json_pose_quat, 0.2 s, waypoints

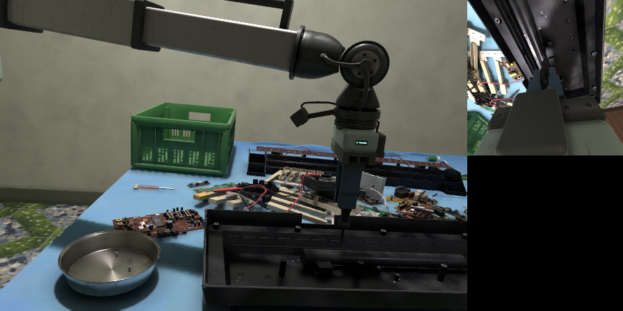R 987 -324 139, 4 0 -100, -16 -99 -1, 18. Camera 746 -846 342, 9 96 -26, 99 -7 8
{"arm": {"position": [0.987, -0.324, 0.139], "rotation": [0.003, -0.997, 0.080, -0.022], "gripper": 0.018}}

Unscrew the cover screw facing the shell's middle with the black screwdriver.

{"arm": {"position": [1.034, -0.332, 0.139], "rotation": [0.000, -0.991, 0.132, -0.009], "gripper": 0.010}}
